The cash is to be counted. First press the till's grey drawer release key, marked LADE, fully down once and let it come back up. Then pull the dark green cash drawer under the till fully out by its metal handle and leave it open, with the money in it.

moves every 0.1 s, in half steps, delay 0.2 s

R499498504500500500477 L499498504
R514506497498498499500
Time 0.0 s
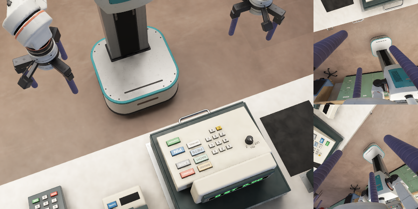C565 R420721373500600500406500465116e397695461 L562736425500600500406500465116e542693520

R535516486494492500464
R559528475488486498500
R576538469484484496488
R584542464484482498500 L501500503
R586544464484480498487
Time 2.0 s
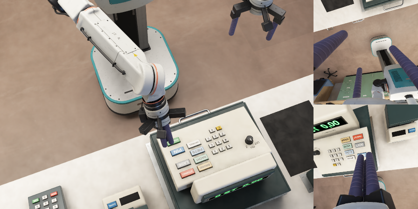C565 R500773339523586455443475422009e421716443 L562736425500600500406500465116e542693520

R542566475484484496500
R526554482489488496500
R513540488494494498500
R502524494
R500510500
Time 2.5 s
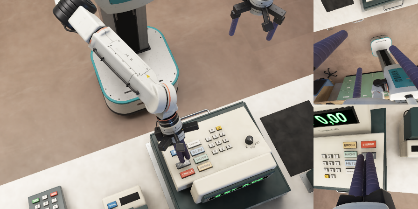C565 R511789332531581450452468418009e425725437 L562736425500600500406500465116e542693520

R497498501
hold
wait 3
R494496504
hold
hold
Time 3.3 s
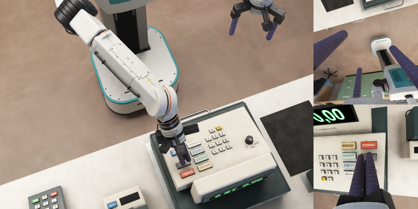C565 R511791332531581450452468418009e425726437 L562736425500600500406500465116e542693520

hold
hold
R500506500
R501516498
R501518498
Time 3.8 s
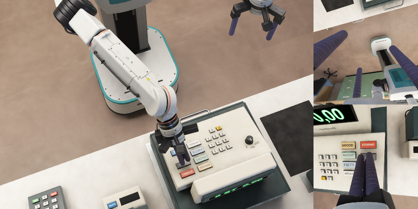C565 R511791332531581450452468418009e425726436 L562736425500600500406500465116e542693520

R501514498
hold
hold
R497492503
R496478505
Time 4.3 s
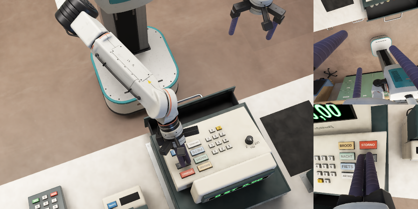C565 R511794331531581450452467418008e425728436 L562736425500600500406500465116e542693520

R495464509
R496460511
R496472509
hold
hold
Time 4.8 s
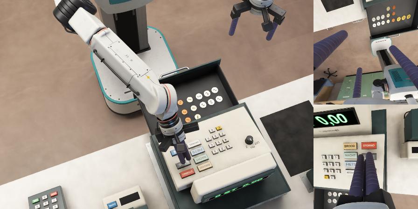C565 R511786333531581450452468418008e424725437 L562736425500600500406500465116e542693520

hold
hold
hold
hold
R497496503
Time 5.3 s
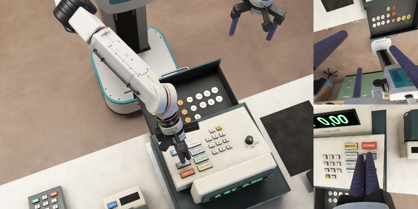C565 R511787333531581450452468418008e424725437 L562736425500600500406500465116e542693520

hold
hold
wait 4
R497498531503494503527e502488507
R496498562505486508500
R495494588508482512500
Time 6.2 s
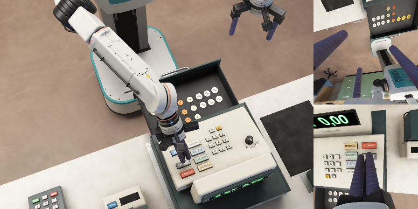C565 R511787333531581451453468418008e424723438 L562736425500600500406500465116e542693520

R493496604511480515500
R492498610511480515500
R492502610511480515500
R492502610513478516500
R493502609513478516500
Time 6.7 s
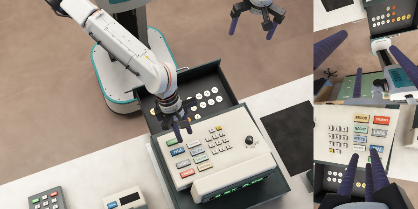C565 R509786359529588462472470409036e416710447 L562736425500600500406500465116e542693520

R492502610511478515500e493474525
R492504612511478515500e496476526
R492504610513480516500e496482522
R492506610513480516500e499484519
R490508610513478516500e499486519
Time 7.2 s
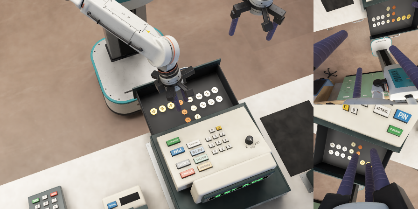C565 R507788389522595476495477403036e412702455 L562736425500600500406500465116e542693520

R492508610513478516500e502488518
R491510608513480516500e507490515
R491516608511480515500
R492526606511478515500
R492540593513478516500
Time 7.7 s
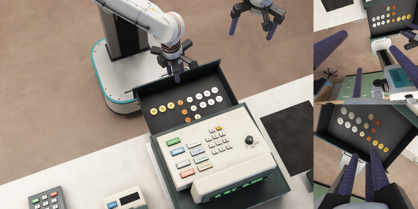C565 R505791418511599490517488402036e412697461 L562736425500600500406500465116e542693520

R497562554512482513500
R499578519509486510500
R500580500506492507500
R500572496
R499564497e522524481
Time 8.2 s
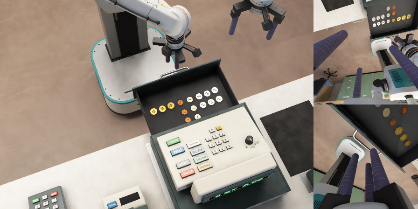C565 R505807433500600500534500406036e419702457 L562736425500600500406500465116e542693519

R497554501499500497500e519520484
R497544501e516518485
R497532501
R497516501
hold
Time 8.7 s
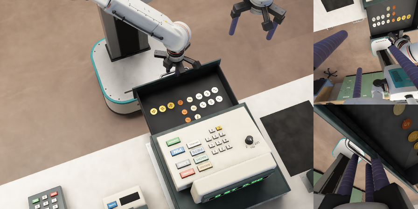C565 R505822433500600500534500406036e424706453 L562736425500600500406500465116e542693520

hold
hold
R497498501
hold
R498500499
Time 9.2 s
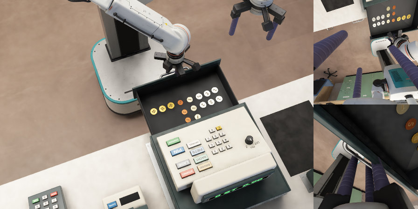C565 R505824433500600500534500406036e424706453 L562736425500600500406500465116e542693520

hold
R498498499
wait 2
R497500503500500500476
R496500505
R495498507
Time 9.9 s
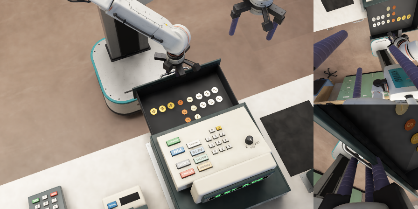C565 R505824432500600500534500406036e424707453 L562736425500600500406500465116e542693520

R496496509
R493496519
R489496530
R487496536
R487496534500502500490
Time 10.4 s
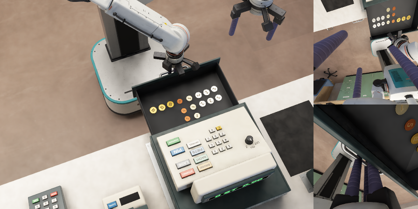C565 R504824435500600500535500406017e423705454 L562736425500600500406500465116e542693520

R490496526
R492496521 L497498501
R494496515
R495496513
hold
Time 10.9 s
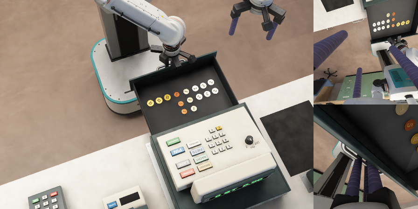C565 R501824441500600500535499406017e422703456 L562736425500600500406500465116e542693520

hold
hold
R495494513502502501518
R496492511
R496486511
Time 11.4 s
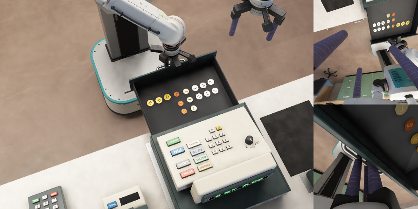C565 R501824441500600499535499406017e422703456 L562736425500600500406500465116e542693520

R494476504
R496452499
R498424499
R497404503e472474528
R495396507 L497498503
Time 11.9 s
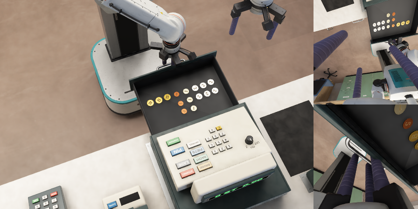C565 R501816442500600500534500406035e417700459 L562736425500600500406500465116e542693520

R495394509
R495400509500500500540
R495420507500500500540
R496444505499500502540
R497472503501500503540
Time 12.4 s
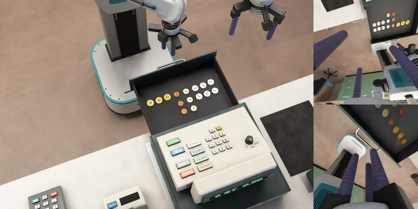C565 R501789444501600500534499406035e409693467 L562736425500600500406500465116e542693520

R499490502502500501540
R497500501500500500536 L497498501
R497500501
hold
hold
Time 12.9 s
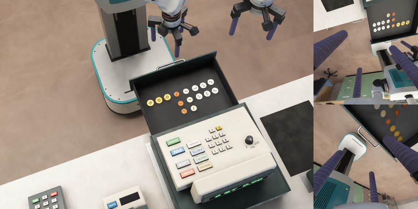C565 R500784444500600500534500406116e409692468 L562736425500600500406500465116e542693520

hold
hold
L497498501
hold
hold
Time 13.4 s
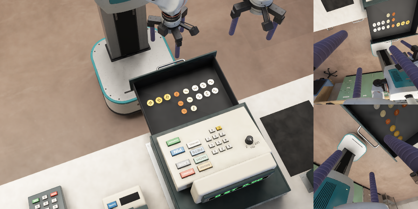C565 R501784444500600500534500406116e409692468 L562736425500600500406500465116e542693520

hold
hold
hold
hold
hold
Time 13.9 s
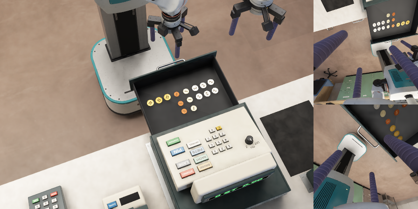C565 R500784444500600500534500406116e409692468 L562736425500600500406500465116e542693520

done
